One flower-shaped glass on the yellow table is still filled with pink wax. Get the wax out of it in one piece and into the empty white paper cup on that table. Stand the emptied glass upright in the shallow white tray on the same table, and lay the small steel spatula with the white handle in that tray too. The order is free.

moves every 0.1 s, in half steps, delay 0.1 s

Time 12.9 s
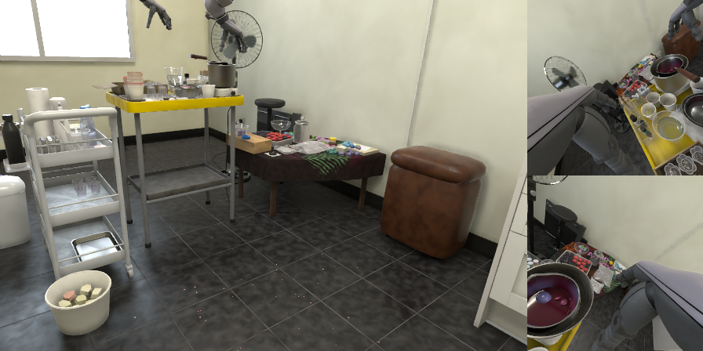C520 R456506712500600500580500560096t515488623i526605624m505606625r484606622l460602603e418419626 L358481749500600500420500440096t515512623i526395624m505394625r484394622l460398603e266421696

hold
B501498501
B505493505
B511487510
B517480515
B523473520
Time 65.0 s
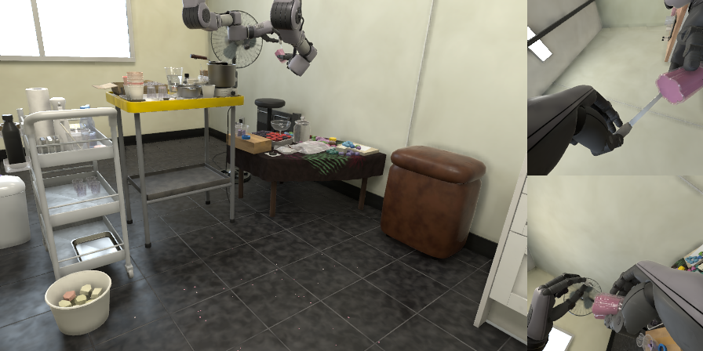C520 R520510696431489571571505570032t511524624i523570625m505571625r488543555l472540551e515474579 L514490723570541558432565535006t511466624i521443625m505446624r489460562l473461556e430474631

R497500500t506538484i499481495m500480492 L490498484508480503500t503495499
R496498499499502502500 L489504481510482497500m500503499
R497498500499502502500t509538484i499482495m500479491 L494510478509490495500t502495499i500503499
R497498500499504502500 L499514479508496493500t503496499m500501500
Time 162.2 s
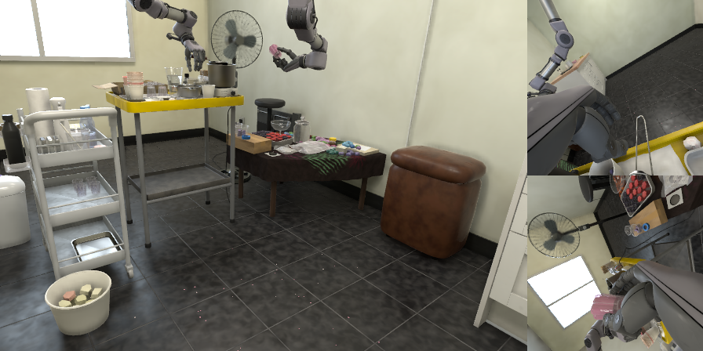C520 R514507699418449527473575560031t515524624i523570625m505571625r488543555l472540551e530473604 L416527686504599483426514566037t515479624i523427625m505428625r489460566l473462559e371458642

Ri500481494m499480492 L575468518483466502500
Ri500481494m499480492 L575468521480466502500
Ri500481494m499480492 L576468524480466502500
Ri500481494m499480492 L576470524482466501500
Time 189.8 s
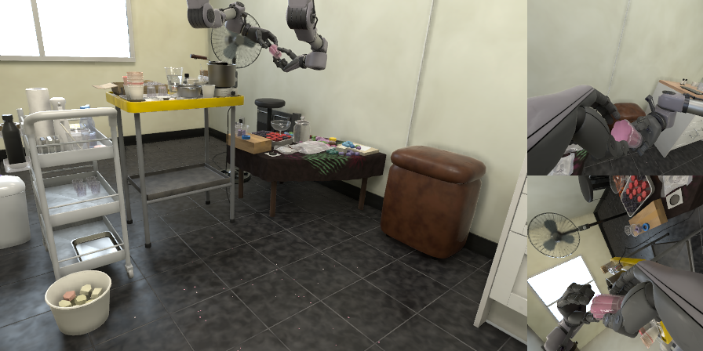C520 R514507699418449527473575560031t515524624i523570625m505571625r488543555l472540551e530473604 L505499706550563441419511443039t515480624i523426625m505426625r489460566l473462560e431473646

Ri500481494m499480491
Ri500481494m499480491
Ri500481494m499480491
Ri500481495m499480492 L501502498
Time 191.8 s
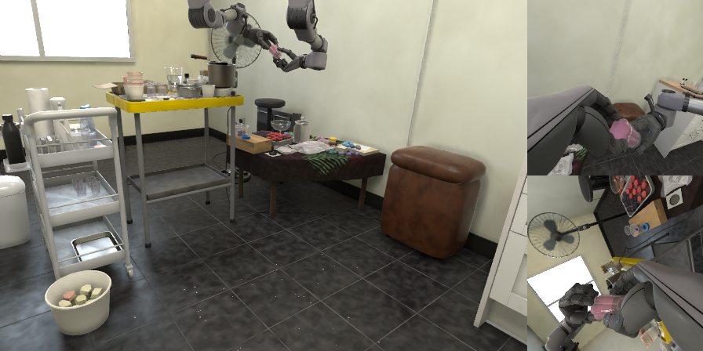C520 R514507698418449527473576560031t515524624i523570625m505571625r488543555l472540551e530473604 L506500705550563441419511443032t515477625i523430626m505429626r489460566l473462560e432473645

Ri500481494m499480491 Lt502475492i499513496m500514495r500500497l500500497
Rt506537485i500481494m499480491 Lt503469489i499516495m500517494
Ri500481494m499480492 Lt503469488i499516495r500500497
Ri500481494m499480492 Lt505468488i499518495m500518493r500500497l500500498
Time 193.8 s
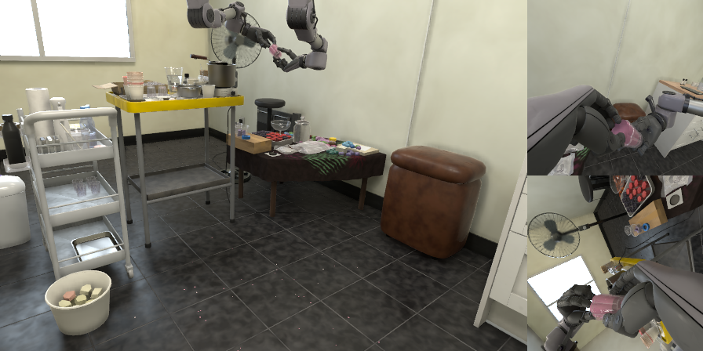C520 R514507699418449527473575560031t515524624i523570625m505570624r488543555l472540551e530473604 L504498707550563441419511443016t516467623i522436625m505436624r489459562l473462556e431473647

Ri500481494m499480492 L499498502t499505501i500499500m500499500
Ri500481494m499480492 Lt500503501m500500501l500500501
Rt504537485i500481494m499480492 L500500500m500499501
Ri500481494m499480492 Lt500504501i501496501m500501500
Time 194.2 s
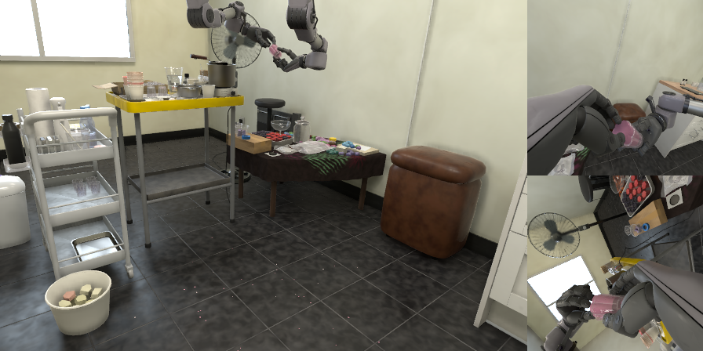C520 R514507699418449527473575560031t515524624i523570625m505571624r488543555l472540551e530473604 L504498707550563441419511443017t515469624i522437625m505436625r489460566l473462559e431473647

Ri500481494m499480492 Lt499513502i501485503m500510491
Rt505537485i500481494m499480492 Lt499528502i502473503m500519473
Ri500481494m499480492 Lt500535499i503469500m500520461
Ri500481494m499480492 Lt501530497i503474497m500508464
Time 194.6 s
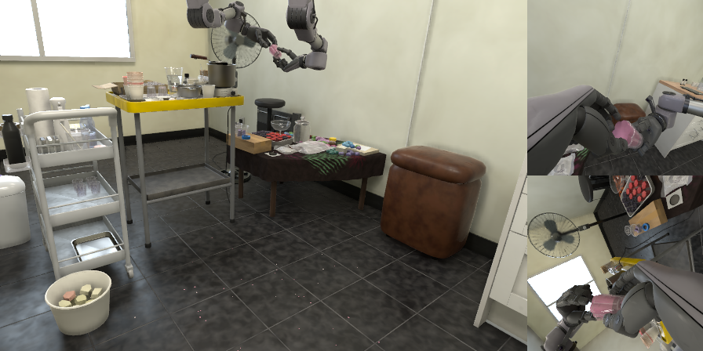C520 R514507699418449527473575560031t515524624i523570625m505571625r488543555l472540551e530473604 L504498707550563441419511443033t514482626i523421628m505447615r489460566l473462560e431473647

Ri500481494m499480492 Lm500502479
Ri500481494m499480492 Li501493498m500501491
Ri500481494m499480492 Lm500500494
Ri500481494m499480492
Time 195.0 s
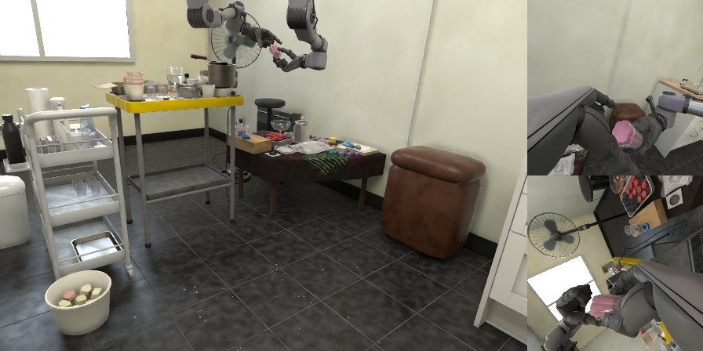C520 R514507699418449527473575560031t515524624i523570625m505571625r488543555l472540551e530473604 L504498707550563441419511443070t515511623i526397625m505458578r489460566l473462560e431473647

Ri500481494m499480492
Ri500481494m499480492 Lt500493501i500504501
Ri500481494m499480492 L501502498t500489501i499508501
Ri500481494m499480492 L504504498t500487501i499510501
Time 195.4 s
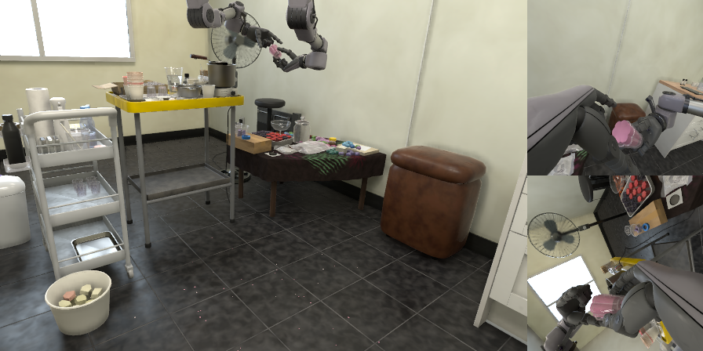C520 R514507699418449527473575560031t515524624i523570625m505571625r488543555l472540551e530473604 L504498707550563441419511443070t515511623i526396625m505456574r489460566l473462560e431473647

Ri500481494m499480492 L504506498t500488497i499510500
Ri500481494m499480492 L504504498t500489491i499510496
Ri500481494m499480492 L504504498t500489487i499510491
Ri500481494m499480492 L504504498t500490487i500510488
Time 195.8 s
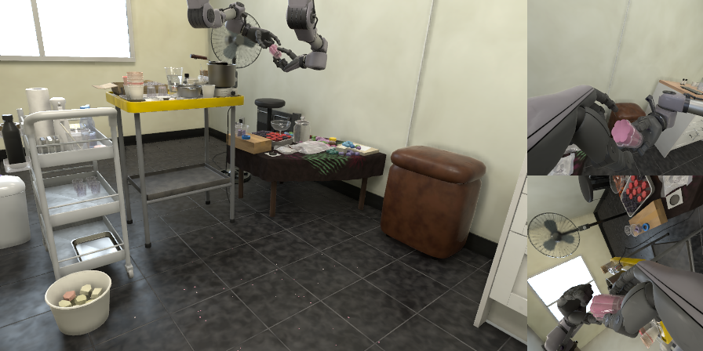C520 R514507699418449527473575560031t515524624i523570625m505571625r488543555l472540551e530473604 L505499707550563441419511443046t516494622i524410625m505456574r489460566l473462560e431473647

Ri500481494m499480492 L503504500t500490492i500509488
Ri500481494m499480492 L503504500500500497500t500496496i499510492
Ri500481494m499480492 L502506497t500497499i500504496
Ri500481494m499480492 L502506497t500497500i500503499
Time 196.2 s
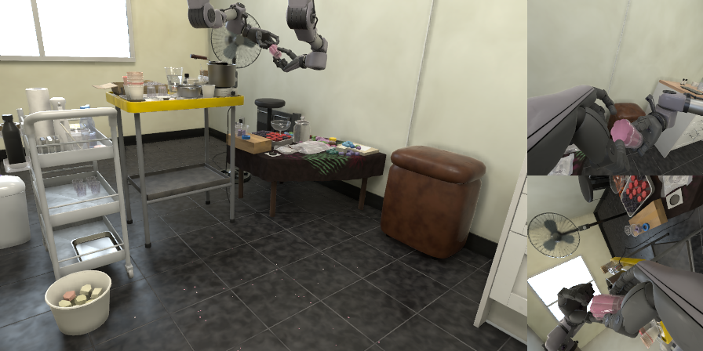C520 R514507699418449527473575560031t515524624i523570625m505571625r488543555l472540551e530473604 L506500706551563441419512443027t516482609i524424611m505456574r489460566l473462560e432473646

Ri500481494m499480492 L504504498500498500500t500498500
Ri500481494m499480492 L503504500t500495499i500505499m500500499l500500499
Ri500481494m499480492 L504504498t500500499i500501500m500501500l500501500
Ri500481494m499480492 L502506497t500497499i500504499m500500499l500500499
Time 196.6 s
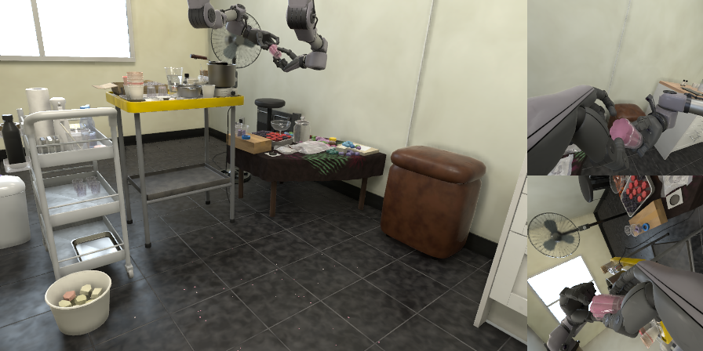C520 R514507699418449527473575560031t515524624i523570625m505571625r488543555l472540551e530473604 L506501706552562441419512442021t516478608i523428609m505456574r489460566l473462559e432473646

Ri500481494m499480492 L504504498t500501500i500499500m500500501l500500501
Ri500481494m499480492 L504504498
Ri500481494m499480492 L504504498
Ri500481494m499480492
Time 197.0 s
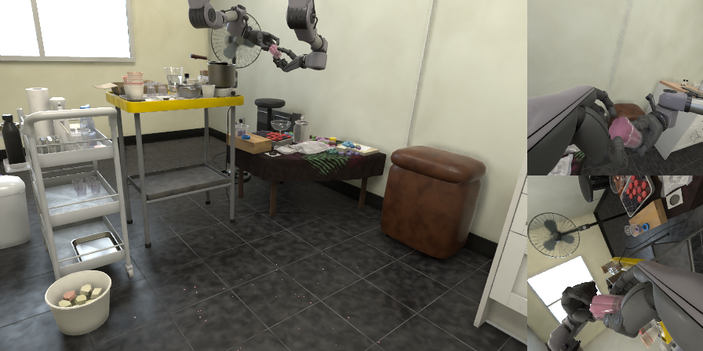C520 R514507699418449527473575560031t515524624i523570625m505571625r488543555l472540551e530473604 L507502705552562441419512442021t516478608i523429609m505456574r489460566l473462560e433473645

Ri500481494m499480492 L501502498l500500499
Ri500481494m499480492 L501502498
Ri500481494m499480492 L501502498
Ri500481494m499480492 L501502498
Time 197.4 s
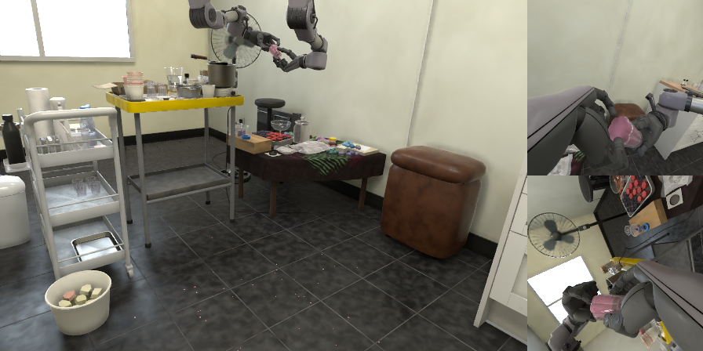C520 R514507699418449527473575560031t515524624i523570625m505571625r488543555l472540551e530473604 L507502705552562441419512442022t516479608i523428609m505456575r489460566l473462559e433473645

Ri500481494m499480492
Ri500481494m499480492
Ri500481494m499480492
hold
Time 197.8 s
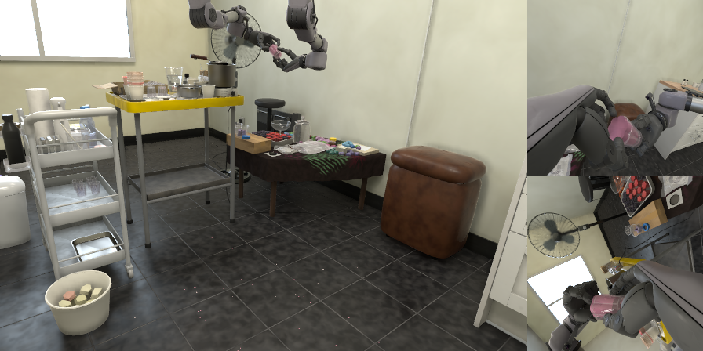C520 R514507699418449527473575560031t515524624i523570625m505571625r488543555l472540551e530473604 L508503705552562441419512442022t516479608i523428609m505456575r489460566l473462559e433473645

hold
L501502498
L502502497
L502504497
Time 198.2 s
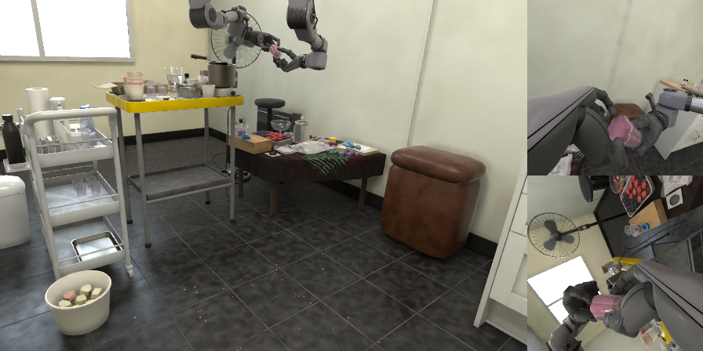C520 R514507699418449527473575560031t515524624i523570625m505571625r488543555l472540551e530473604 L508503705552562441419512442022t516479608i523428609m505456575r489460566l473462559e434473644

L501502498
hold
hold
Lt500496500i500503500
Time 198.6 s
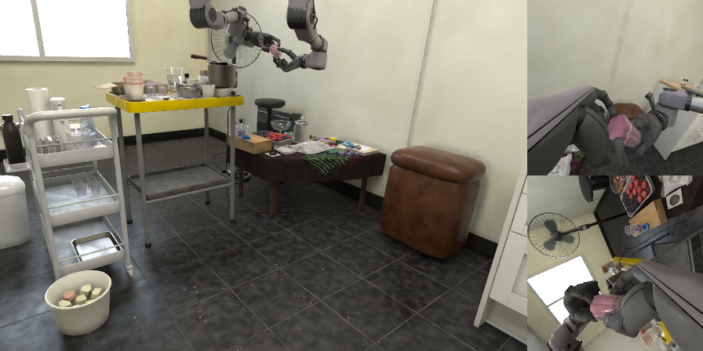C520 R514507699418449527473575560031t515524624i523570625m505571625r488543555l472540551e530473604 L508503704552562441419512442022t516479608i523428609m505456575r489460566l473462559e434473644

Lt500493500i500507500
Lt500490500i499510500
Lt500498499i500503499m500500499
L501502498i500503498m500500498r500499499l500500499
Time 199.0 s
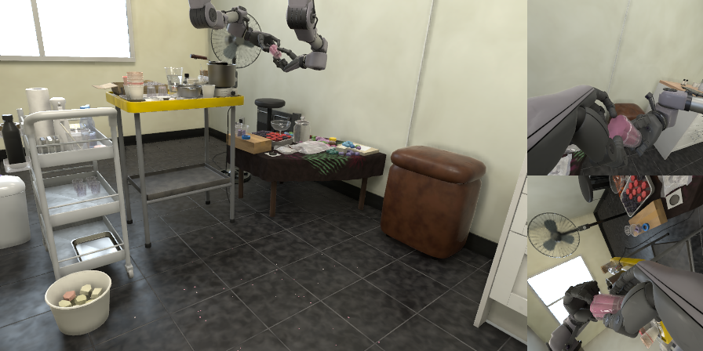C520 R514507698418449527473576560031t515524624i523570625m505571625r488543555l472540551e530473604 L508503704552562441419512442017t515476609i523431611m505456575r489460566l473462559e434473644

Lt501498498m500500497r500499498
Ll500500498
Lm500500498
hold
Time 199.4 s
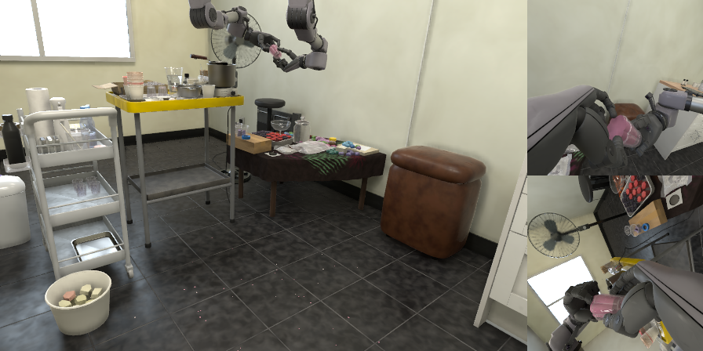C520 R514507698418449527473576560031t515524624i523570625m505571625r488543555l472540551e530473604 L508503704552562441419512442018t515477608i523431609m505456572r489459564l473462558e434473644

hold
L500500500
hold
hold
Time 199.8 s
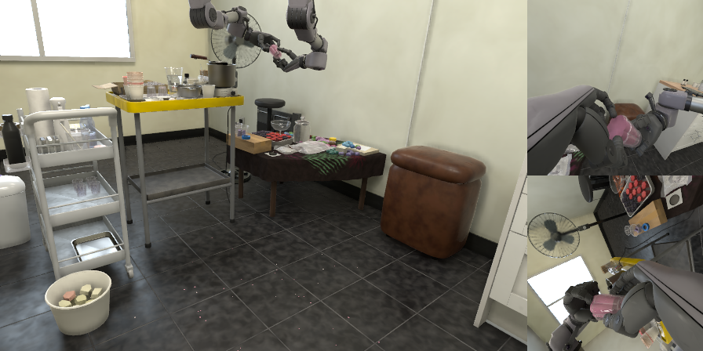C520 R514507698418449527473576560031t515524624i523570625m505571625r488543555l472540551e530473604 L508503704552562441419512442018t516477608i523431609m505456571r489459564l473462557e434473644

L500500500
hold
hold
L500500500
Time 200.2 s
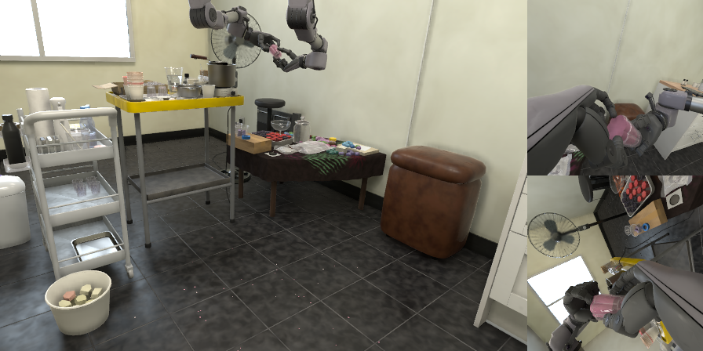C520 R514507699418449527473576560031t515524624i523570625m505571625r488543555l472540551e530473604 L508503704552562441419512442018t516477608i523431609m505456571r489459564l473462557e434473644

hold
hold
hold
hold
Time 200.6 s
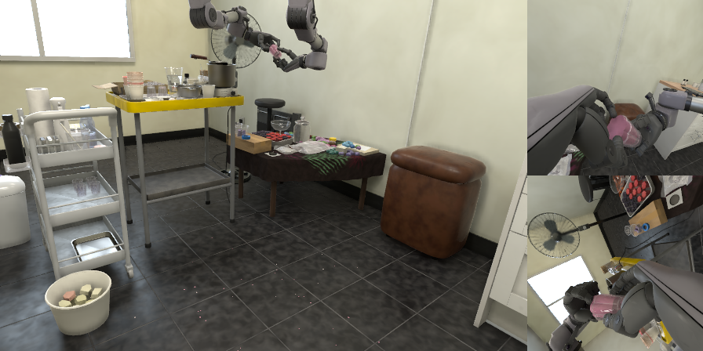C520 R514507699418449527473575560031t515524624i523570625m505571625r488543555l472540551e530473604 L508503704552562441419512442018t516477608i523431609m505456571r489459564l473462557e434473644

hold
hold
hold
hold
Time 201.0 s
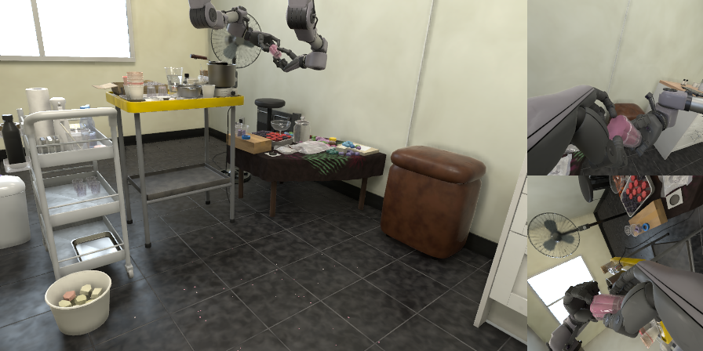C520 R514507699418449527473576560031t515524624i523570625m505571625r488543555l472540551e530473604 L508503704552562441419512442018t516477608i523431609m505456571r489459564l473462557e434473644

L499498502
L498496503
L496496505t501496500i500504499r500500499
L496496505t500495499i499505498
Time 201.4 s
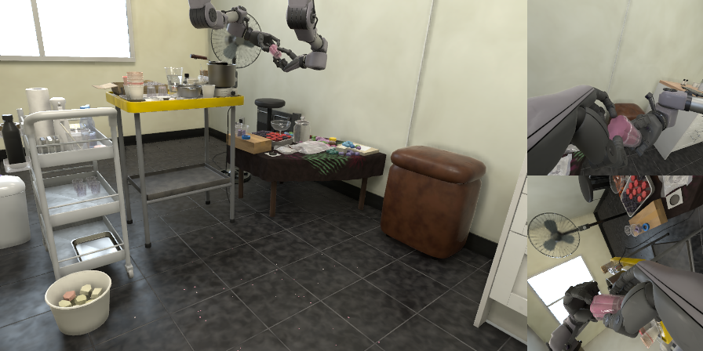C520 R514507699418449527473575560031t515524624i523570625m505571625r488543555l472540551e530473604 L508503705552562441419512442018t516477608i523431609m505456571r489459564l473462557e433473645

L496496502t500495499i500505499m500500499l500499499
L499496502t500495499i500504499r500500499
L499498502t501495499i500504499m500500499
Lt501495499i500504499m500500499r500500499l500500499
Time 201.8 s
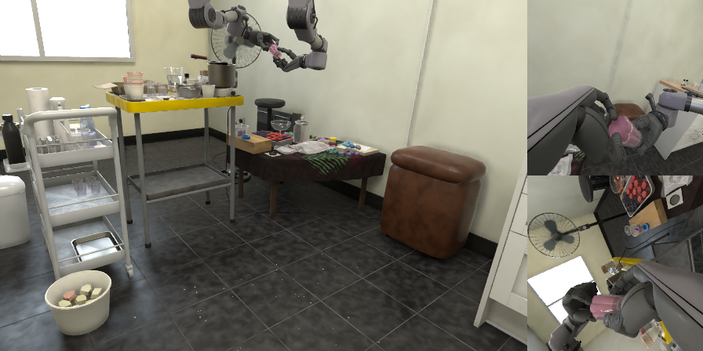C520 R514507699418449527473575560031t515524624i523570625m505571625r488543555l472540551e530473604 L507502705552562441419512442010t516471607i522437608m505456570r489459563l473462556e433473645

Lt499502501i500500502m500500504r500501504l500501503
Lt499500502i500502503
Lt499498502i500502502
Li500503501
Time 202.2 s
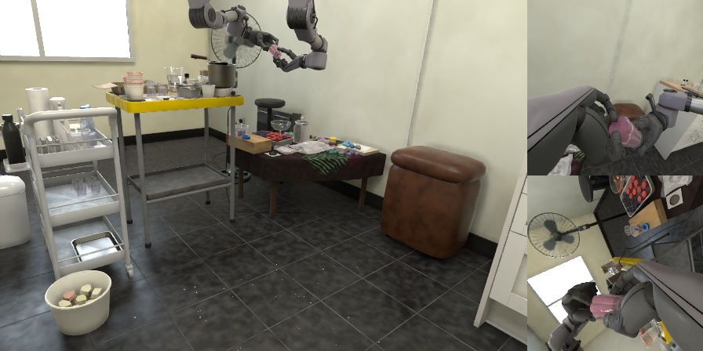C520 R514507699418449527473575560031t515524624i523570625m505571625r488543555l472540551e530473604 L507502705552562441419512442007t516470608i522439609m505457573r489460565l473462558e433473645

Lt501496498i500504498
Lt501494497i500506497m500500499r500500499
Lt500500498i500500498
L502500501t499509501i501490501m500501500
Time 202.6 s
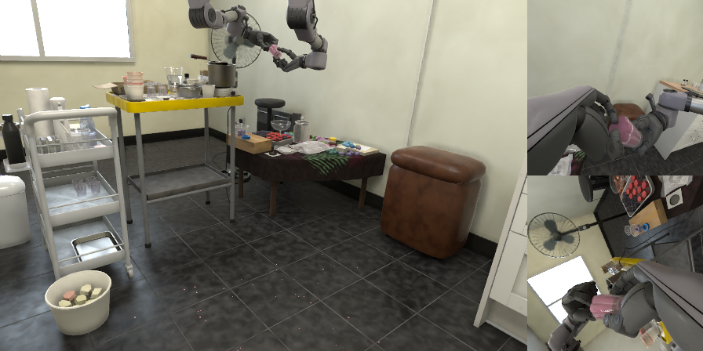C520 R514507699418449527473575560031t515524624i523570625m505571625r488543555l472540551e530473604 L507502705552562441419512442000t516465607i522444608m505456574r489460566l473462559e433473645

Lt499514502i501484502m500500501r500500501
Lt500512502
L501500498
L501502498498500499500
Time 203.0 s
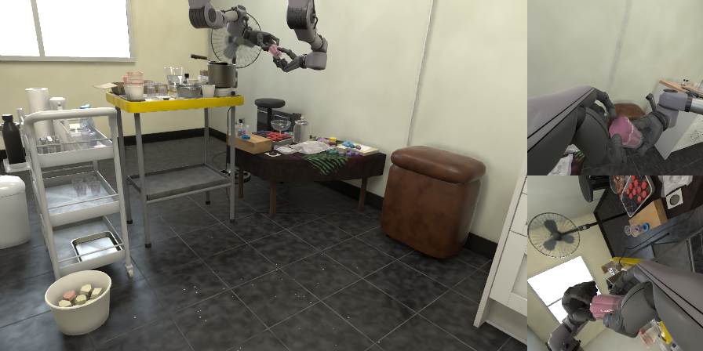C520 R514507699418449527473575560031t515524624i523570625m505571625r488543555l472540551e530473604 L507502706552562441419512442017t515475608i523431609m505457574r489460566l473462559e433473645

L501502498t500501500
L501504498
L502504497
hold
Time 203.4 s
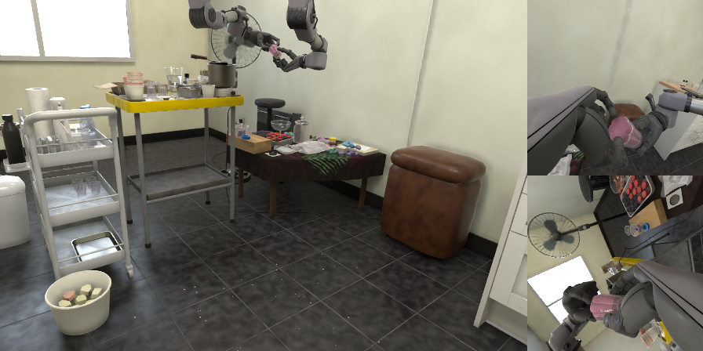C520 R514507699418449527473575560031t515524624i523570625m505571625r488543555l472540551e530473604 L507503705552562441419512442020t516478608i523429609m505456574r489460566l473462559e433473645

hold
L501500498
hold
hold
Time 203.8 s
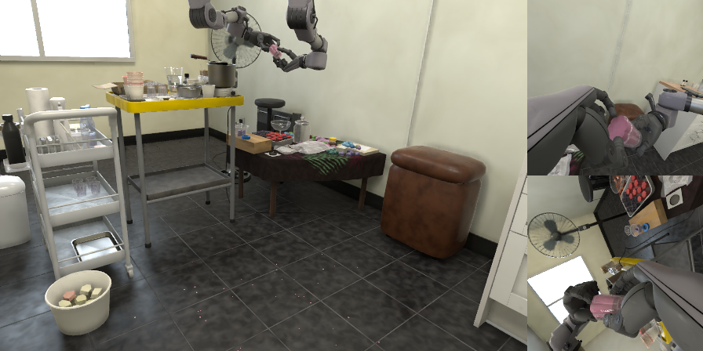C520 R514507699418449527473575560031t515524624i523570625m505571625r488543555l472540551e530473604 L508503705552562441419512442020t516478608i523429609m505456574r489460566l473462559e433473645

Lt500498500i500502500
Lt500494500i500505500
Lt500491500i499508500
Lt500500499i500501500
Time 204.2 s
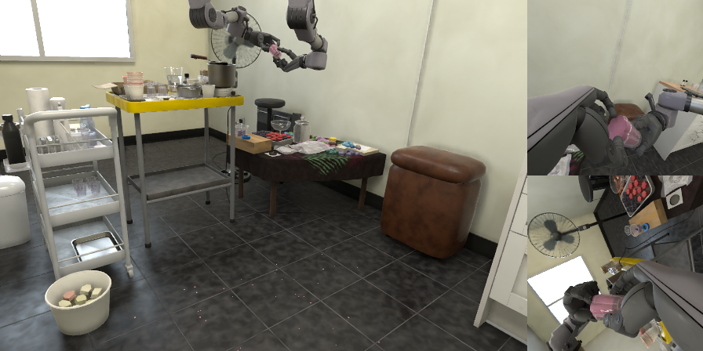C520 R514507699418449527473575560031t515524624i523570625m505571625r488543555l472540551e530473604 L508503705552562441419512442019t516477609i523431609m505456574r489460566l473462559e433473645

Lt501491496i499509495m500500498r500499498l500500499
Lt502483493i499517490m500500497r500500497l500500497
Lt503477491i499521488m500500497
Lm500500497r500500497
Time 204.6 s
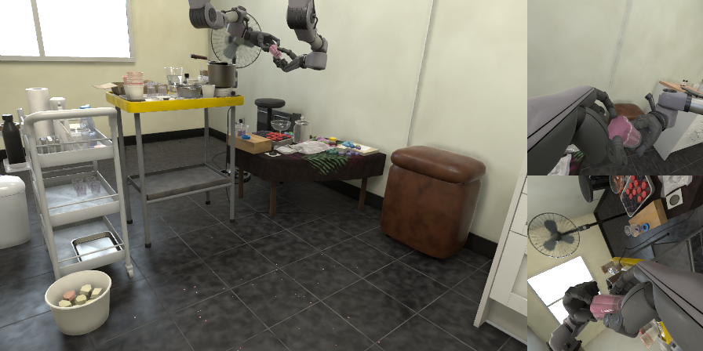C520 R514507699418449527473576560031t515524624i523570625m505571625r488543555l472540551e530473604 L508503705552562441419512442018t515476608i523431610m505456573r489460565l473462558e433473645

Lt503481492i499514493m500500497r500500497l500500498
Rt505537485i500480494m499480491 L504500501t501487495i499505501m500500497r500500497l500500498
Ri500480494 Lm500500497r500500497l500500498
Ri500480494 Lt501488495i499506499m500500497r500499497l500499498
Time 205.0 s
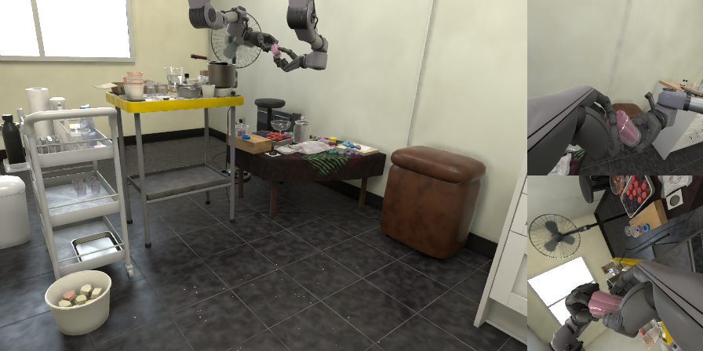C520 R514507699419449528473576560032t516524624i523571625m505571625r488543555l472540551e530472604 L507503704552562441419512442000t517461604i521449602m505456569r489460561l473462555e433473644

Ri500480494 Lt499508504i501490507m500500506r500500506l500500505
R500500500500500500500i500480495m499480491 L500500500t499510505i501490506m500500506r500501506l500501505
Ri500480495m499480491 Lt499511504m500500506l500500505
Ri500481495m499480491 Lt499507503r500500502
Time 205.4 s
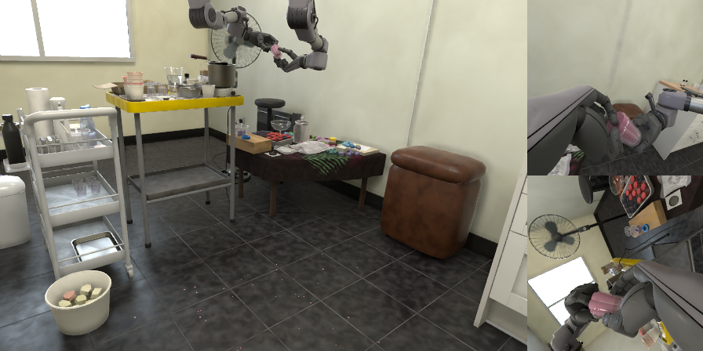C520 R515507699419449528473576560031t516524624i523570625m505570625r488543555l472540551e530473604 L507503704552562441420512442001t516466608i522443608m505457572r489460564l473463558e433473645

Ri500481494m499480491 Lt500501500i500498501m500500501
Rt503537485i500481494m499480491 Lt500497499
Ri500481494m499480491 Li500497501
Ri500481494m499480491 Lt500502499i500493501
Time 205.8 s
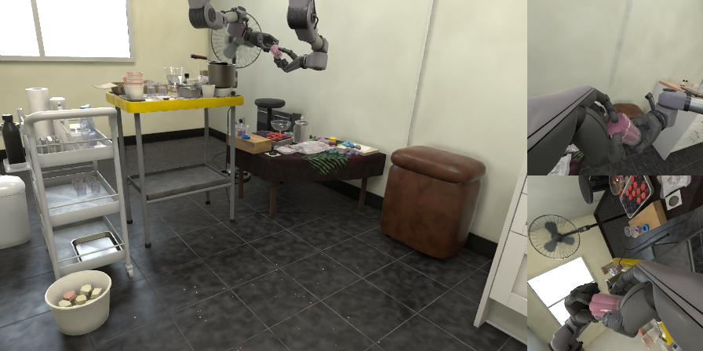C520 R515507699419449528473576560031t516524624i523570625m505570625r488543555l472540551e530472604 L507503704552562441420512442007t515470609i522440609m505456574r489460566l473462559e433473645

Ri500481494m499480491 L503500500t500507500i501489501
Ri500481494m499480491 L503498502t500509501i501486500
Ri500481494m499480491 L500496503t500507500i501488500
Ri500481494m499480491 L498496503i500495500
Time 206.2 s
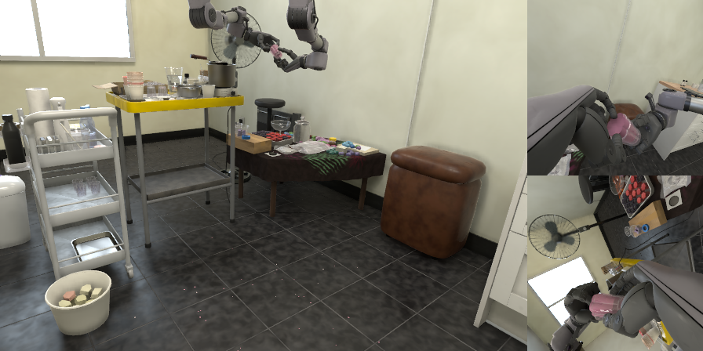C520 R515507699419449528473576560031t515524624i523570625m505570625r488543555l472540551e530472604 L508503704552562441420512442017t515475609i523430610m505456574r489460566l473462559e433473645

Ri500481494m499480491 L496496505i500502500
Ri500481494m499480491 Li499505500
Ri500481494m499480491
Ri500481494m499480491
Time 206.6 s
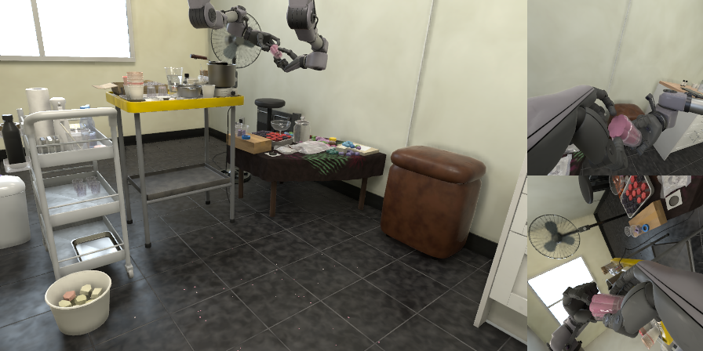C520 R515507699419449528473576560031t515524624i523570625m505570625r488543555l472540551e530472604 L507502705552562441419512442022t515479608i523427610m505456574r489460566l473462559e433473645

Ri500481494m499480491
Ri500481494m499480491
Ri500481495m499480491 L503500502499506504500
Ri500481495m499480491 L506500505498512509500
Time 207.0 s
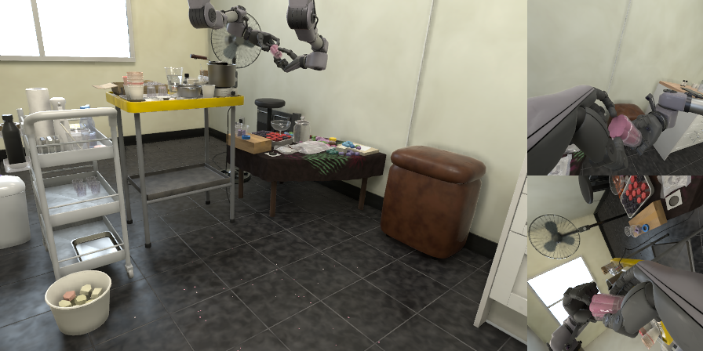C520 R515507699419449528473576560031t515524624i523570625m505570625r488543555l472540551e530472604 L507502705552562441419512442021t515479608i523429610m505456574r489460566l473462559e433473645

Ri500481494m499480491 L509498507499516512500
Ri500481494m499480491 L508498506499516512500
Ri500481494m499480491 L506502502498510509500
Ri500481494m499480491 L504504498
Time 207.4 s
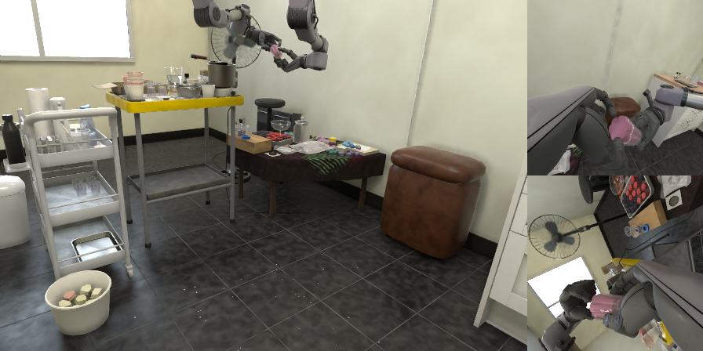C520 R515507699419449528473576560031t515524624i523570625m505571625r488543555l472540551e530473604 L508502706541564435414506450021t515479608i523429610m505456574r489460566l473462559e437471651

Ri500481494m499480491 L502504494
Ri500481494m499480491
Ri500481494m499480491 L501502498
Ri500481494m499480491
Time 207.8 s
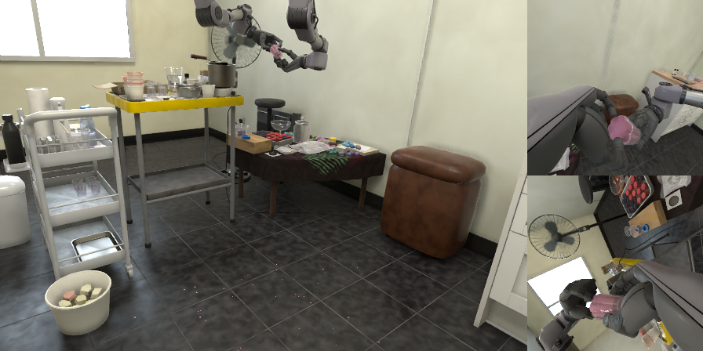C520 R515507699419449528473576560031t515524624i523570625m505571625r488543555l472540551e530473604 L509503705539565435413504451021t515479608i523429610m505456574r489460566l473462559e439471651

Ri500481494m499480491
Ri500481494m499480491
Ri500481494m499480491 Li500501500
Ri500481494m499480491 Lt501497500i500505500
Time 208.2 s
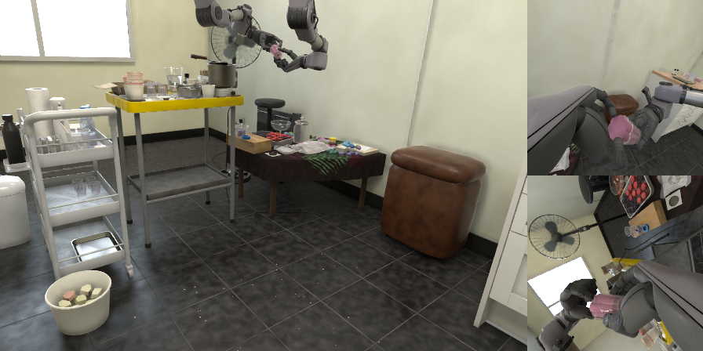C520 R515507699419449528473576560031t515524624i523570625m505571625r488543555l472540551e530472604 L509503705539565435413504451021t515479608i523429610m505456574r489460566l473462559e439471651

Ri500481494m499480491 L501498498t500496500
Ri500481494m499480491 Lt500496500i499505500
Ri500481494m499480491 Lt501499499i500502499
Ri500482494 Lt501490496i499510495m500500498r500499498l500500498
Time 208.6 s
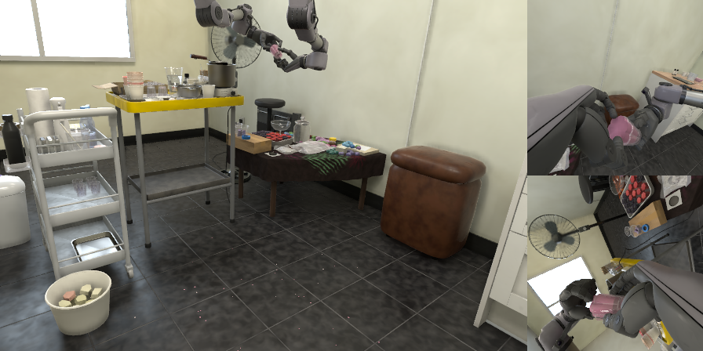C520 R515507699419449528473576560031t515524624i523570625m505571625r488543555l472540551e530473604 L509503705539565435413504451018t515477609i523432610m505456574r489460566l473462559e439471651

Ri500482494 Lt503482493i499517491m500500497r500500497
Ri500482495m499479491 Lt503478491i499520489m500500497l500500497
Ri500482495 Lm500500497r500500497
Ri500482495m499480491 Lt503477491i498521489m500500497r500500497l500500498
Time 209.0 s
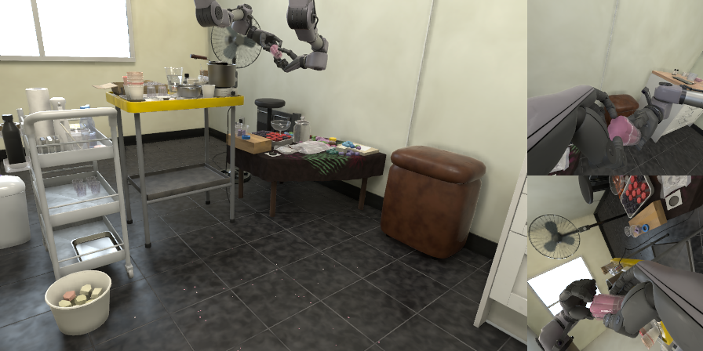C520 R515507699419449528473576560031t514524624i523570625m505571625r488543555l472540551e530473604 L509503705539565435413504451018t515477609i523432610m505456571r489460563l473462557e439471651

Rt506537485i500482495m499479491 Lt504477491m500500497l500500498
Ri500482495m499479491 L500502500m500500497r500500497l500500498
Ri500482495m499479491
Ri500481494m499479491 L501502498t504477490m500500497r500499497l500499498
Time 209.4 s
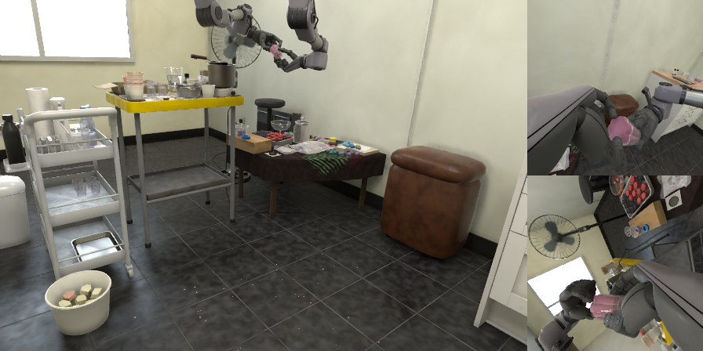C520 R515508699419449528473576560031t514524624i523570625m505571625r488543555l472540551e530473604 L509503705539565435413504451018t514477609i523432610m505456568r489460560l473462555e439471651

Ri500481494m499479491
Ri500481494m499479491 Lm500500497r500499498l500499498
Ri500482495m499479491
Ri500482495m499479491 L500500500
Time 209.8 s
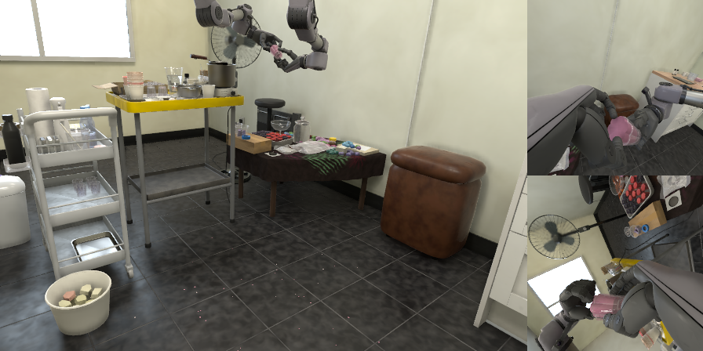C520 R515508699419449528474576560031t514524624i523570625m505571625r488543555l472540551e530473604 L509503705539565435413504451018t514477609i523432610m505456565r488459557l473461553e439471651

Ri500482495m499479491 L499498502501500498500m500499499r500499499l500499499
Ri500482495m499479491 L495496503501498498500
Ri500481495m499479491 L492494504501496496500
Ri500481494m499479491 L491492505501496496500
